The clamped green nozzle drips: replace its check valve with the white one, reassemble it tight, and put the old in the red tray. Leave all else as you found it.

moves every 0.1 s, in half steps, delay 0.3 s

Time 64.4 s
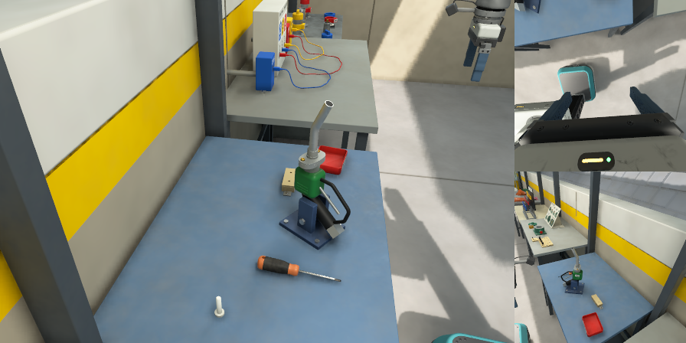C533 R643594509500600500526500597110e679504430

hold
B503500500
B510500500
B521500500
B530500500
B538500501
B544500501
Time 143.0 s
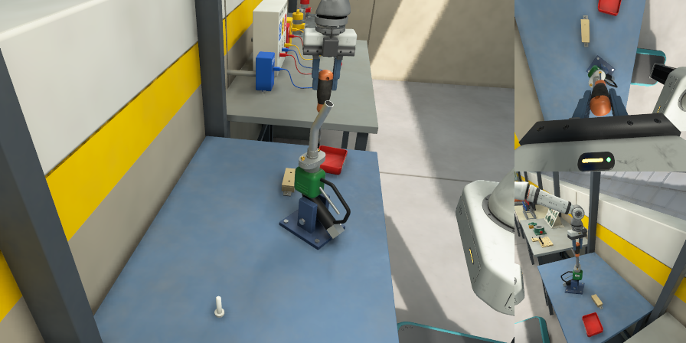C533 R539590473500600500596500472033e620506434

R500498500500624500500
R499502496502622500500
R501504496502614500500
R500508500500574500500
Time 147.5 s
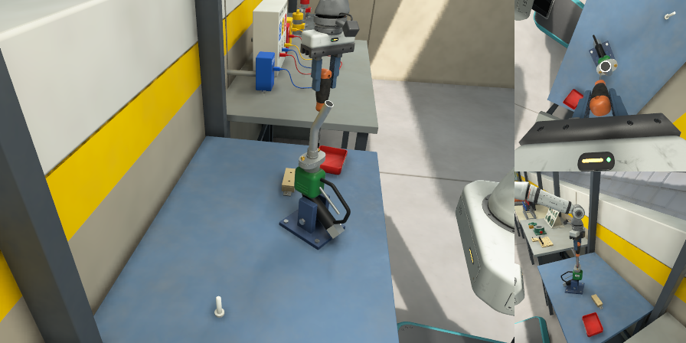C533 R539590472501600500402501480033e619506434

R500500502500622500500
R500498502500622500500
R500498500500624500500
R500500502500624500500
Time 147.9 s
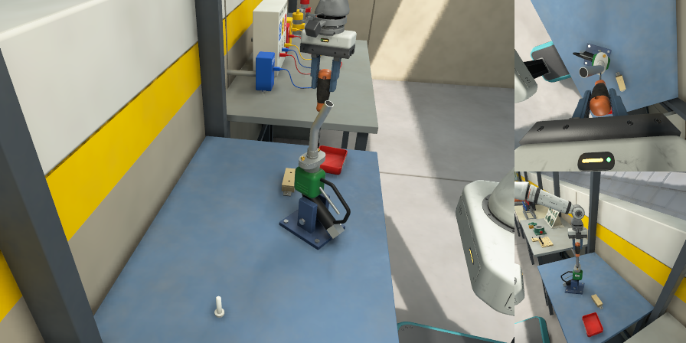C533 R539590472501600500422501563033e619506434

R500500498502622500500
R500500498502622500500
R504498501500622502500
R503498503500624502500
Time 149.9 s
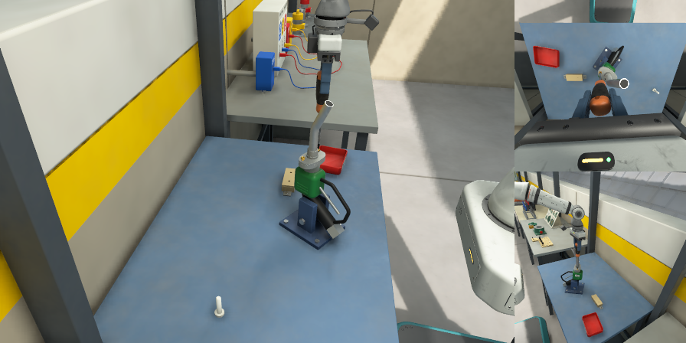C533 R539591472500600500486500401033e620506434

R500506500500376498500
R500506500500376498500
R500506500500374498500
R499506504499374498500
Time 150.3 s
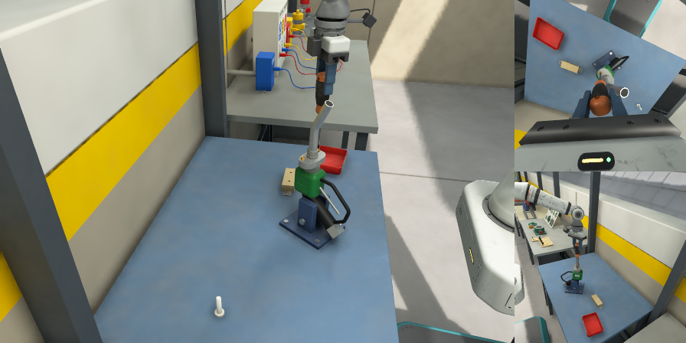C533 R539591472500600500547500412033e620506434

R499504504499376498500
R500504500500376498500
R502504499502376500500
R500504502500376500500
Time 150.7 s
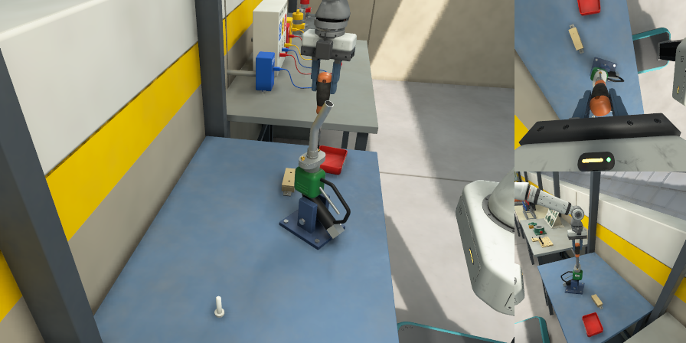C533 R539592472500600500598500481033e619506434

R498504501500376498500
R498504501500374498500
R500504498502374500500
R500504502500376500500
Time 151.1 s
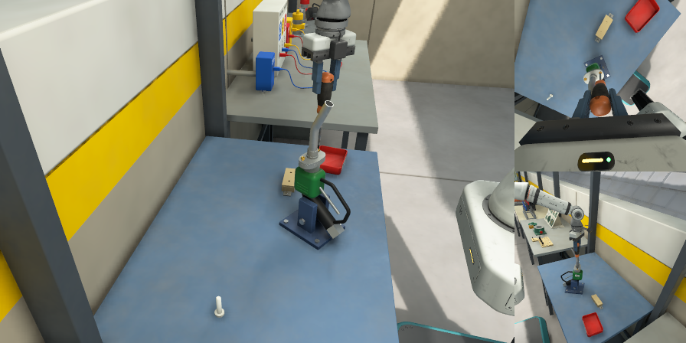C533 R539592472500600499578500563033e619506434

R500504502500376500500
R500504502500376500500
R500504498502376500500
R498504500500376500500
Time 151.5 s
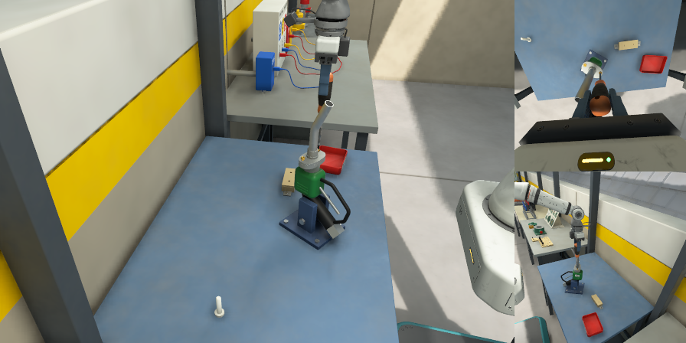C533 R539592472501600500500500600033e619506434

R500504500500374500500
R500504500500374500500
R500504500500376500500
R500504500500376500500
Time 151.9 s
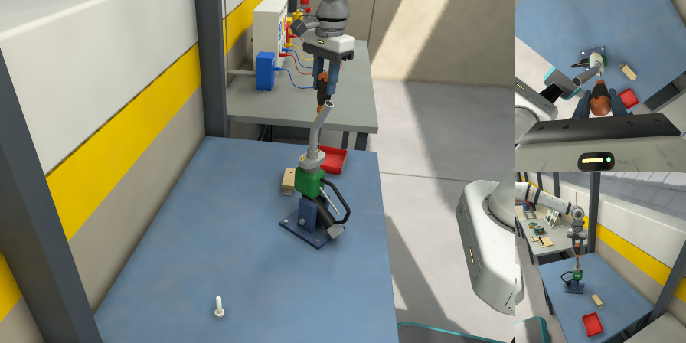C533 R539592472501600500423501564033e619506434

R500504500500376500500
R500504500500376500500
R500504500500384500500
R500504502498424500500
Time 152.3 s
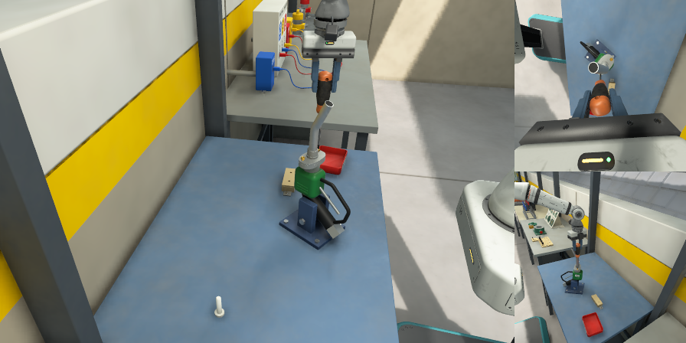C533 R539592472501600500402501481033e619506434

R500504500500468500500
hold
hold
R500496500
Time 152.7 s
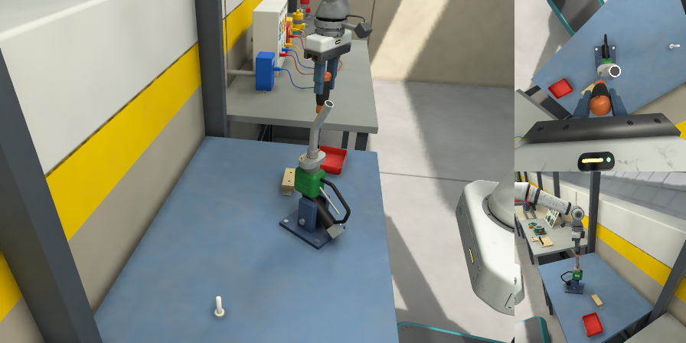C533 R539592472500600500433500425033e619506434

R500490502498508500500
R500490500500548500500
R500494500500594500500
R498498500500618500500
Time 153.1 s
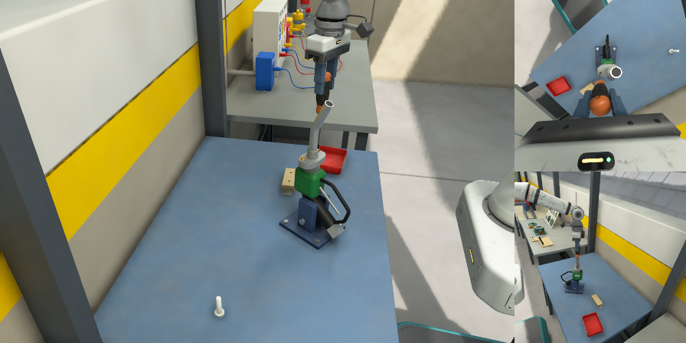C533 R539591472501600500434501425033e620506434

R498500501500622500500
R500500502500622500500
R500500498502622500500
R501498496502622500500
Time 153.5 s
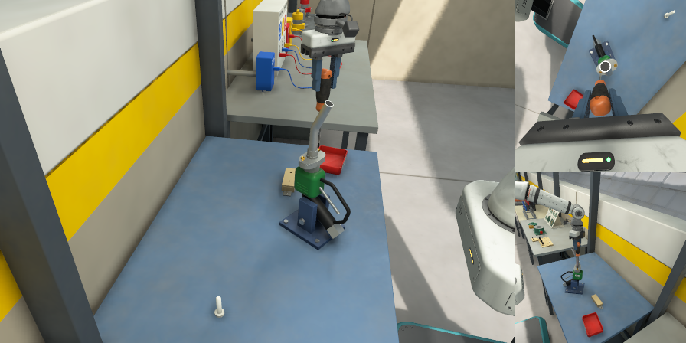C533 R539590472501600500402501481033e619506434

R500500500500622500500
R500500502500622500500
R500500502500624500500
R500498500500624500500
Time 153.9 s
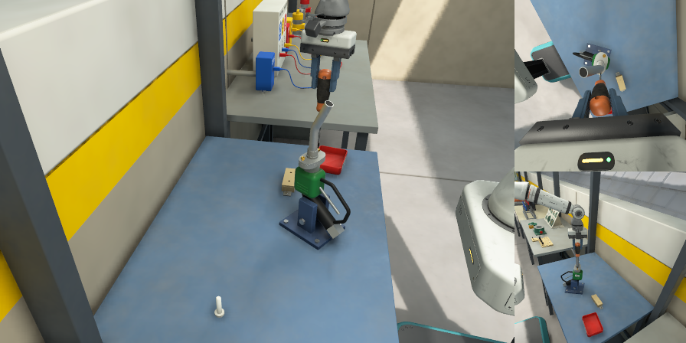C533 R539590472501600500422500563033e619506434

R504498501500622502500
R503500503500622502500
R500500500500624500500
R500498498500624500500
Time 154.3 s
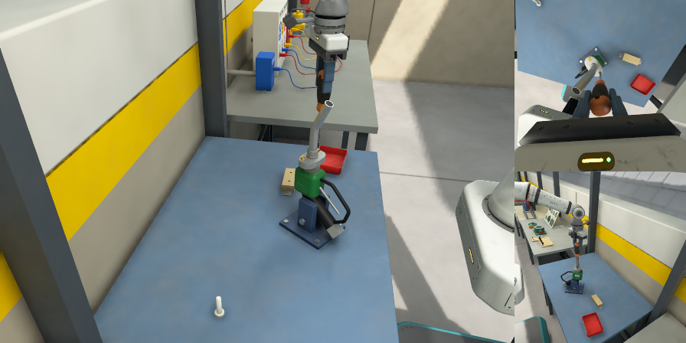C533 R539590472501600500500500600033e619506434

R500498500500622500500
R502498500500622500500
R500500500500622500500
R500500500500622500500
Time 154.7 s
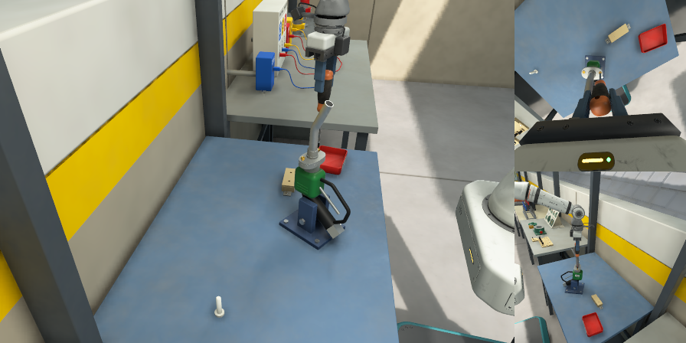C533 R539590472501600500577500564033e620506434

R500500500500624500500
R500498500500624500500
R500500498502622500500
R500500498502622500500
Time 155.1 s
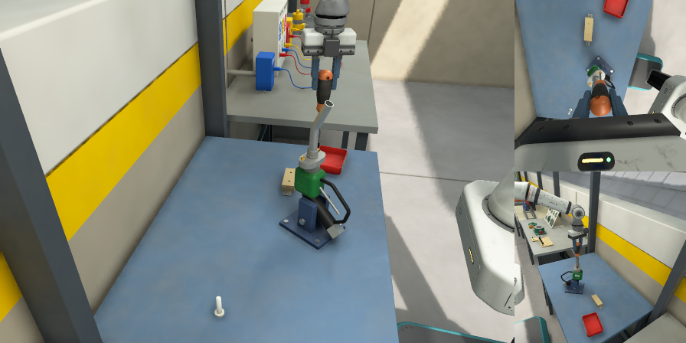C533 R539590472501600500598499482033e620506434

R500500500500624500500
R502500500500624502500
R500502502500614500500
R501506496502574500500
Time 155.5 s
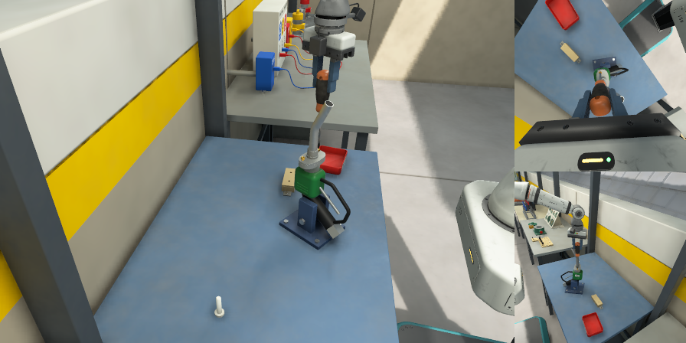C533 R539590472501600500548500413033e619506434

R500512500500522500500
R502510500500458500500
R502508500500410500500
R500508500500384498500
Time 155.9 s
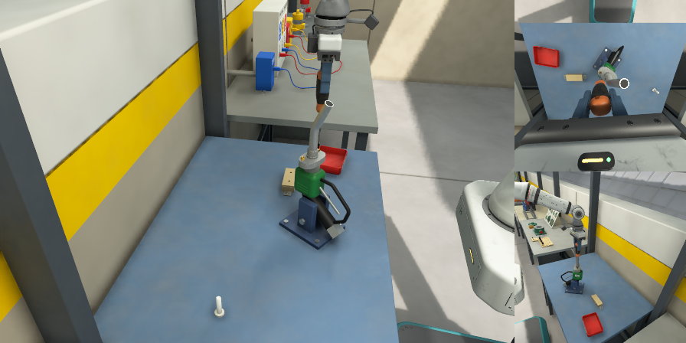C533 R539591472501600500485500401033e620506434

R500508500500380498500
R500508500500380498500
R500508500500378498500
R500508502500378498500
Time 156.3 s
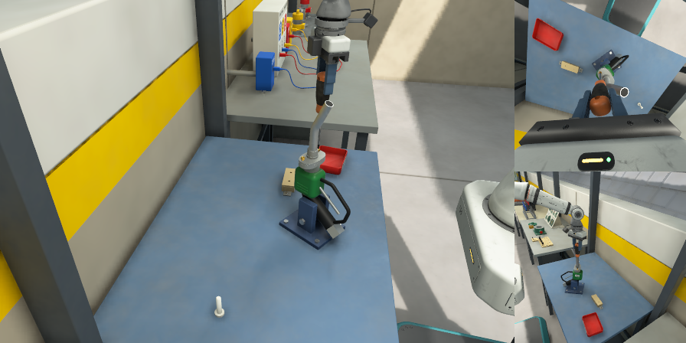C533 R539591472500600500546500411033e620506434

R500506502500380498500
R500506502500380498500
R498506501500378498500
R498506501500378498500
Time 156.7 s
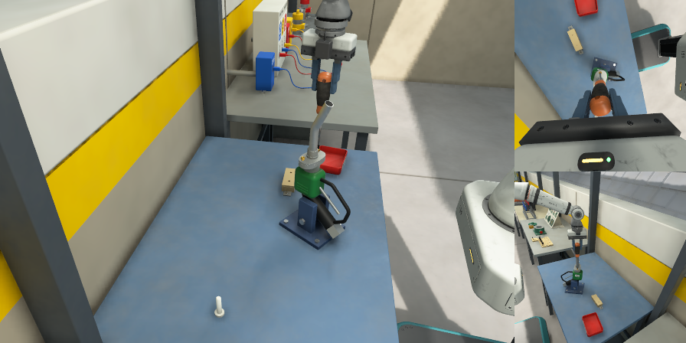C533 R539592472500600500597500475033e620506434

R500506502500380500500
R500506502500380500500
R500506502500380500500
R500506502500378500500
